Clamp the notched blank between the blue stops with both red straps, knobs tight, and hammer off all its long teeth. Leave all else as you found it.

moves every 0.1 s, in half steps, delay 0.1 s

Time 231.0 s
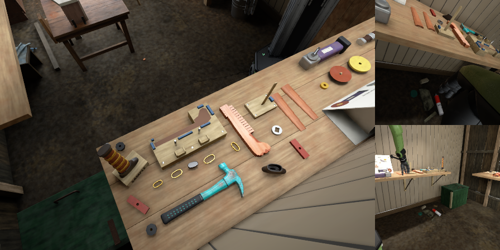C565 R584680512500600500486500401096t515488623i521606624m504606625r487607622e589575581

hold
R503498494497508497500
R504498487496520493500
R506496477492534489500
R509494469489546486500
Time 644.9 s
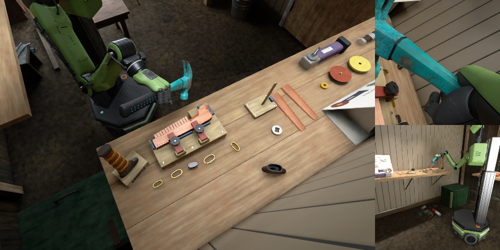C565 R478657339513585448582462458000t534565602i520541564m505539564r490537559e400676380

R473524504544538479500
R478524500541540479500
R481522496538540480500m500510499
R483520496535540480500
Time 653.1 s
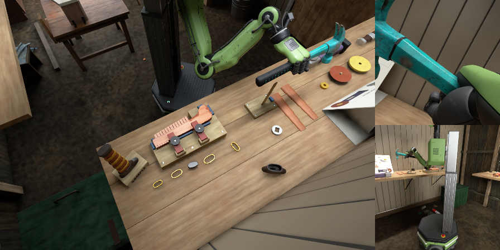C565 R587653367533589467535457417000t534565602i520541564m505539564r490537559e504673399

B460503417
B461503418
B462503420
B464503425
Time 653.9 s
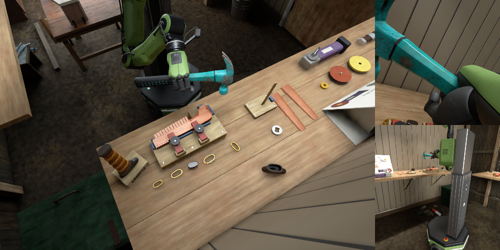C565 R490652353516588456495456410000t534565602i520541564m505539564r490537559e432673417

B479501458
B484501468
B489501476
R508498503 B494501485
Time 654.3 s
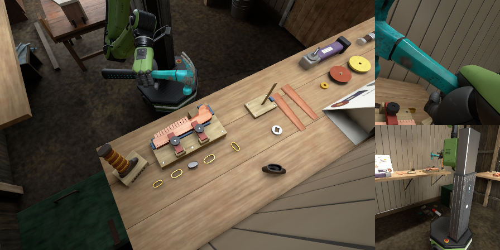C565 R465652357511588455485456411000t534565602i520541564m505539564r490537559e417673426

R508498500502498498500
R508496502
hold
hold
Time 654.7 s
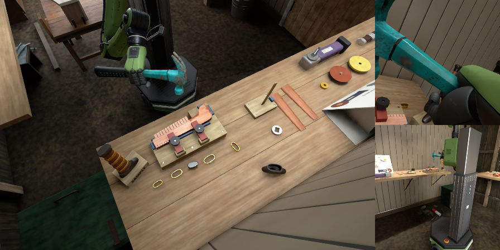C565 R463652357510589455485457411000t535565602i520541564m505539564r490537559e416673426

hold
R500498504m500510498 B500500500
R500506502e496502504
R502522502e502524500
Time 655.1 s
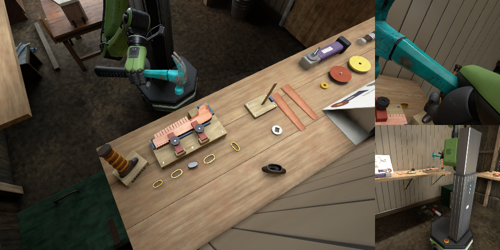C565 R462653357510589455485457411000t535565602i520541564m505539564r490537559e415672427

R504536504e510544496
R506534502500500496500e508542496
R504534502e508542496
R504532504e508542496
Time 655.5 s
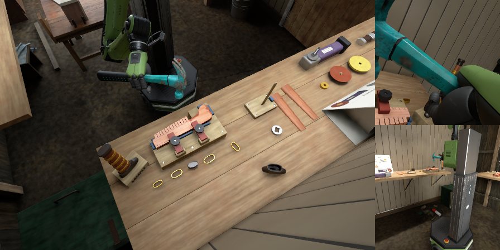C565 R462660357510589455484457411000t534565602i520541564m506539564r490537559e415681427

R504524504e512538493
R506510502e510524494
Re508508496
hold
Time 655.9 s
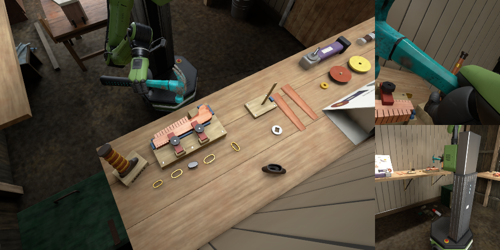C565 R462665357509589455484457411000t534565602i520541564m506539564r490537559e416686426

hold
hold
R513458515500502488500
R521420529499506478500
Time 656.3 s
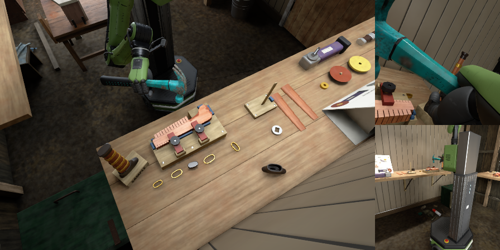C565 R462665357510589455484457411000t534565602i520541564m506539564r490537559e417685425

R524400539499506472500
R520412541501506474500e557466468
R513442527m500511499e545482474
R508500504504498498500
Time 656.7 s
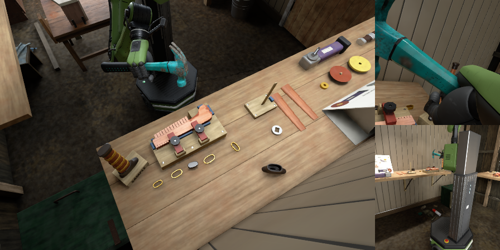C565 R466647364521586454473460412000t535565602i520541564m506539564r490537559e427679419

R512614458519486527500
R511732426538472554500
R495800428543462564500
R476808451538458560500
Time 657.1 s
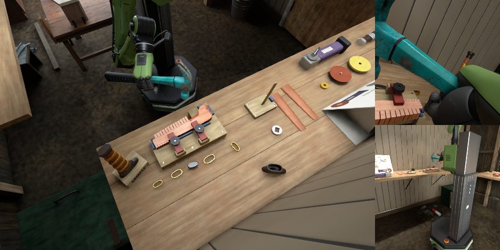C565 R467678355502596472493472404000t535565602i520541564m506539565r490537559e425690429

R481674485519474529500
R496502494500500502500r499506488
Rr499505489
Rm499510498
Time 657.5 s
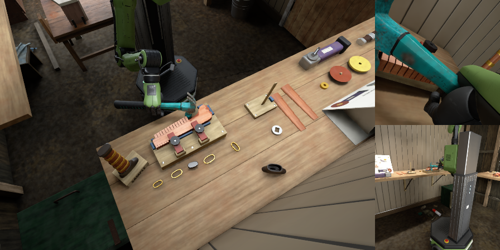C565 R469693352498597476503476403000t534565602i520541563m506539565r490538560e425693431

R480490501r500505490
Ri501507496
R486490497
R494456500500504496500
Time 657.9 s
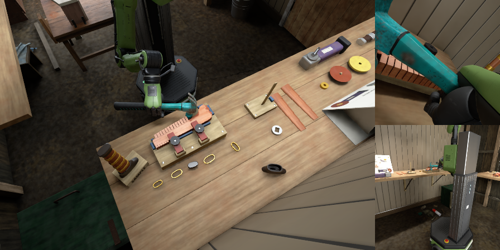C565 R468692352496597476504476403000t534565602i520541562m505539564r490538560e425692431

R502412506498504492500r500505489
R499358520487514477500e520458459
R490322538476524461500
R486320559472528453500e502456454
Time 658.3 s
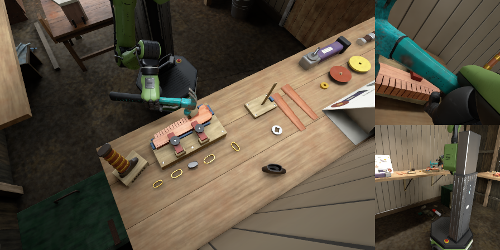C565 R467673354501595470497470405000t535565602i521541563m505539564r490537558e427685424

R479328567472526451500
R484392551481516467500i500507496m500511499
R495462518494504488500
R507596466517488523500r500506491
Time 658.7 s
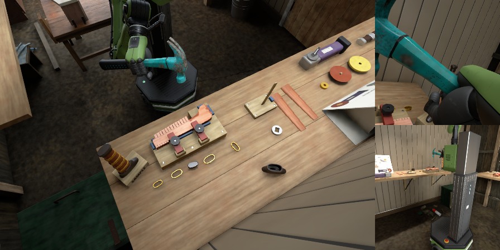C565 R465645364519586453474458413000t534565602i521541563m506539564r490537558e427678418

R511712424534474551500
R497786418541464564500
R476798441538458560500m499511500r499506492
R475710477524468539500e480546555
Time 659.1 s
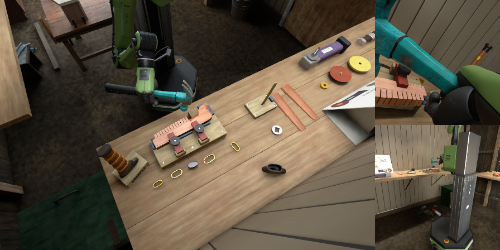C565 R464689350492597475503475403000t534565602i521542563m506539564r491537561e424691429

R502498500500500498500r499504486
Rr499505488
Rm500510498
R474504497
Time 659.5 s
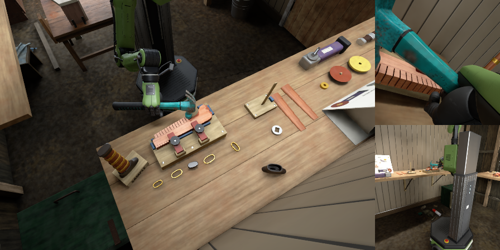C565 R468689350498596473504473404000t534565602i520542563m505539565r490538562e425691430

Rr500505488
R474504495m499510497
R484472499500500504500r500505487e499488488
R498426504496500500500
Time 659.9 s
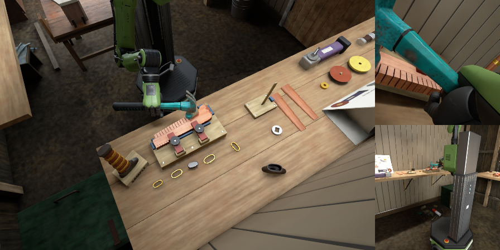C565 R468689350497596473504473404000t534565602i520542563m505539565r490538561e425689430

R501374520489508486500r499505488
R494330544479520469500i500506495m500510498
R481326571476526457500
R475340581474526455500
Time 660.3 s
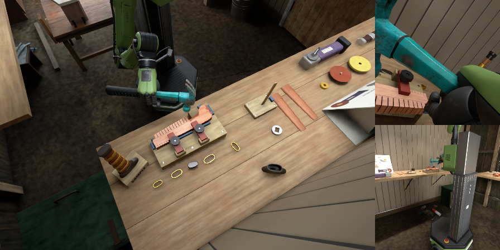C565 R467663355505593463492464407000t534565602i520541564m505539564r490537558e426682422

R482392559481516465500
R495454528
R509572478513492515500m500511499
R515692433532476545500r500506491
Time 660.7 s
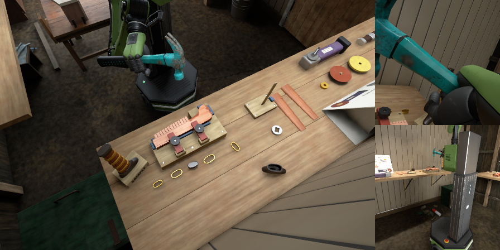C565 R464646364517586452476457413000t534565602i520541563m505539564r490537558e424680420

R503776416541464564500
R481800435539458562500i501507495
R471748469528464545500e479556563
R488568509511492512500m499510498r499504486e491526514
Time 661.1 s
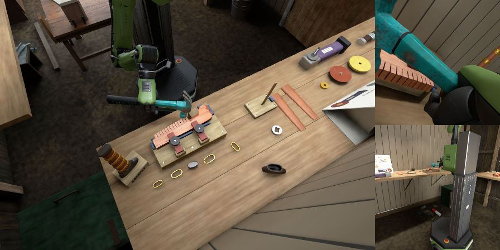C565 R463690350491596473507473404000t534565602i520542563m506539565r490537564e421690431

R485504475500502510500 B500500501
Rr499505487
Rm500510498r500505488
R466486501i500507496
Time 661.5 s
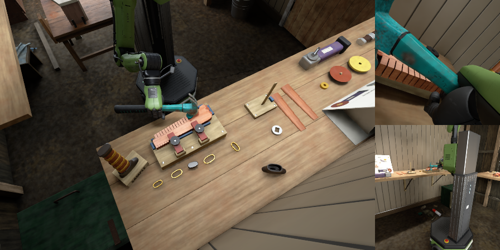C565 R469693349496596472510472404000t534565602i521541562m505539564r490537560e423691432

R470490497
R476496493
Rm500511500r500506489
R494492496
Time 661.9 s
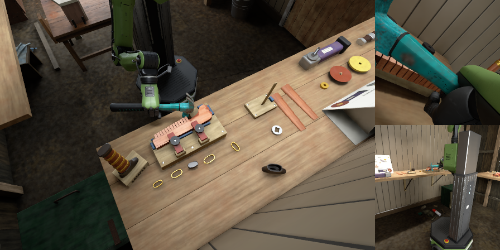C565 R464692350492596472511472404000t534564602i520540562m505538563r490537559e421691432

R498490496i501508497
Rm500512501
hold
R496492496
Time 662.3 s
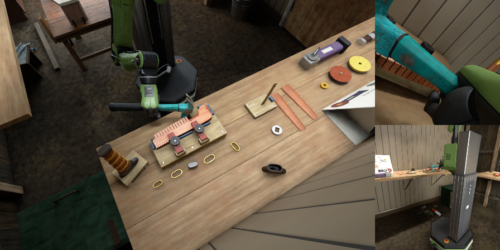C565 R465692350492596472511473405000t534564602i520540562m505538563r490537559e421691432

R496492496500504496500i501508498
Ri501509498
Rr501506490
R492492494500506494500m501513502
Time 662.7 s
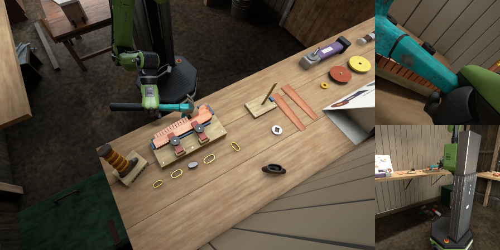C565 R465692350492595471512473405000t534564602i520540563m505538563r490537559e422691432

Ri501509498
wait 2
Rr500506491
R490490494
hold
Ri501509499m499513502
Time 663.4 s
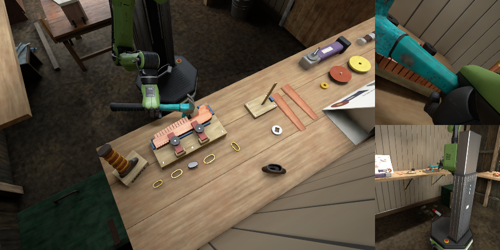C565 R466692350492595471512473405000t534565602i521541563m506538564r490537559e422691432

hold
R496478494
R512444496500508488500
R520396505497512478500i501509498
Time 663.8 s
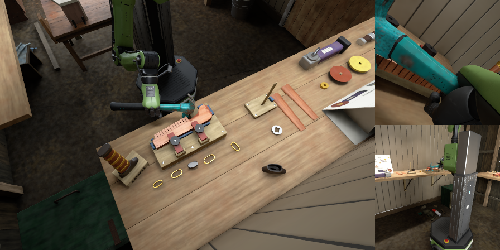C565 R467689350492596472512473404000t534565602i520540565m505538565r490538558e424690431

R507342526485524463500e518456457
R484310549478536451500i501509497
R467320575478538445500
R469346575480532451500i500507494
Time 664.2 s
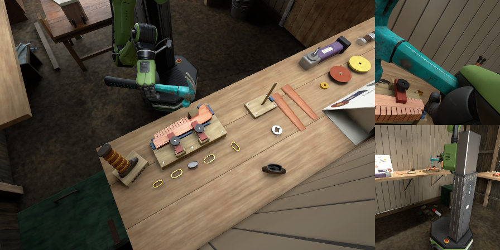C565 R467656359511591460485462409000t534565602i521542567m505539566r491538559e426681422

R482410549489518470500m500511499
R498500506502502496500
R508634452521486529500i500507494
R507740420538472552500
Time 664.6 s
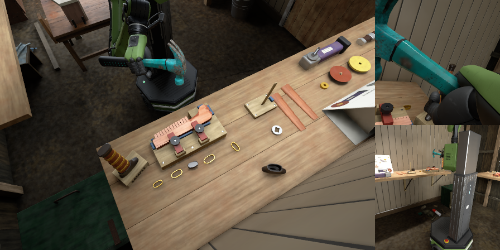C565 R465656361512591460481462409000t534565602i521542566m506539566r491538559e424681422

R489792428540462560500i500506493
R472796453536458555500m499511498r499505491e479568573
R482652491517476525500i500506494
R498502492500500502500m499509496r499504486 B500500501
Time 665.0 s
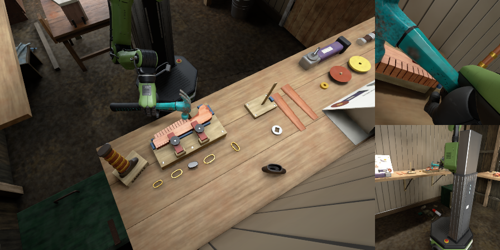C565 R465691353498597474503474403000t534565602i521543565m506540567r490538563e422689433

Rm500510497r499504487
Ri500505494m500510497r499505487
R474504497
Rm499509497r499505487
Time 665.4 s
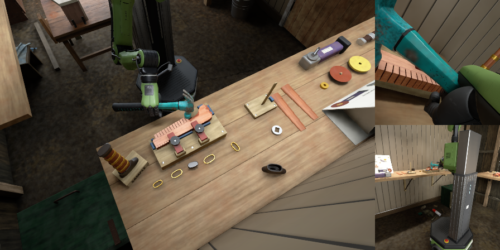C565 R467690351499596472502472404000t534565602i520542564m506540566r490538562e422689433

R476500495r499505486
R486464499500498506500m500509496
R500414506492496502500r500505486e509474476
R499360522484506489500e514466461
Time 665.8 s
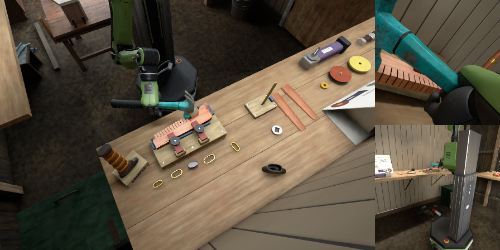C565 R467683351498596471504471404000t534565602i520541563m506538564r490537557e422686431

R494326544481518473500e516460449
R486320563481524463500
R481340573483522461500
R488398552489514474500m499511499e511464472
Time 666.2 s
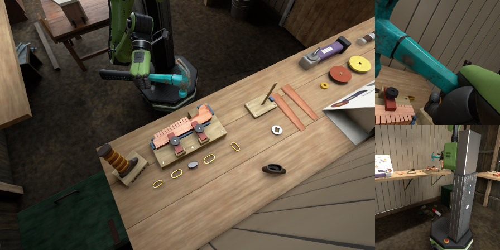C565 R464650361511590457483459410000t534565602i520541563m506538563r490536557e423676422

R499470518498504490500
R511604464515486523500
R513718420528468549500m500511500r500506491
R497794422534458561500e471584583
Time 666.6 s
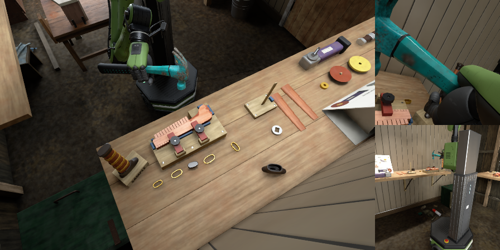C565 R464667356501594465496465406000t534565602i520541563m505538564r490536557e421682427

R476798447528456555500r499506492e475578577
R479706479517468535500e486556551
R502496508500500498500r500506490e500504502
R513342528491524476500r500505488e509468458
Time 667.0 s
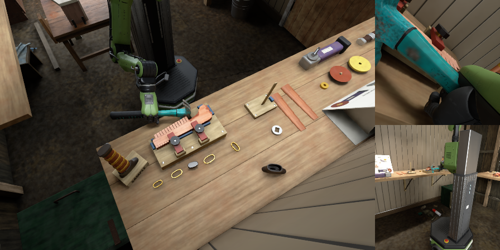C565 R462703350488596474518477404000t534565602i520541563m506539565r490537561e419691436

R506516484500496506500r500506490e494500502 B500500501
hold
R464590493
Rm499511499r499507486
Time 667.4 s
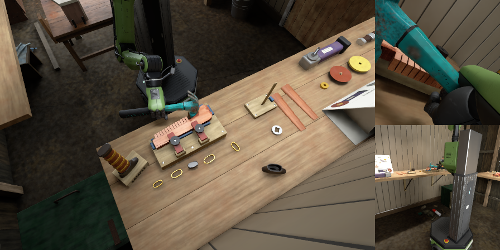C565 R472698351501596472512472405000t534565602i520542563m506539566r491537564e425691436

R437546484
R434526494509502528500m499510498
R506502492502500498500r499506485 B500500500
Re496496498
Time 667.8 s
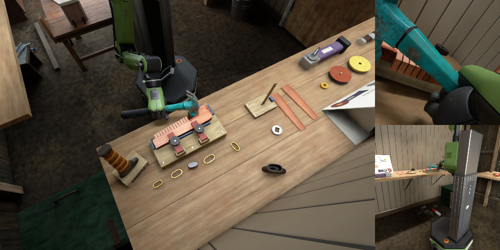C565 R474698352509596473506472404000t534565602i520541563m505539566r490537562e426692438

R494502486i501507496m500510498r499505487 B500500502
R492494480499494522500
R492496486i502507497r500505487
R528500507500502500500 B500500500
